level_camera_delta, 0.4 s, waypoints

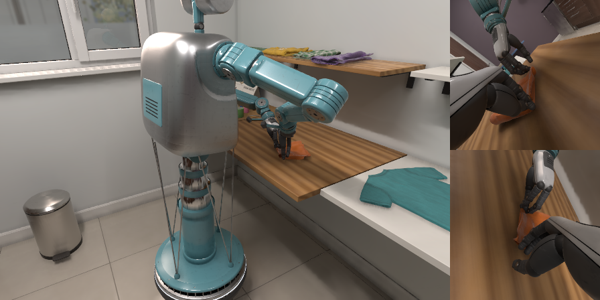R 238 513 1072, -1 99 -14, 34 14 93, 22, tips 15 28 124, 21 65 126, 4 65 125. L 232 533 1213, 18 94 -30, -32 34 88, 0, tips 11 -51 121, 20 -40 122, 4 -54 128. Base. Camera 1328, -1 41 91, 100 2 0

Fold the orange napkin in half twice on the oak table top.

R507489487501500500499t500499500i500500500m500501500 L500502500500500500500t509472483i498515490m500518490 B500500500
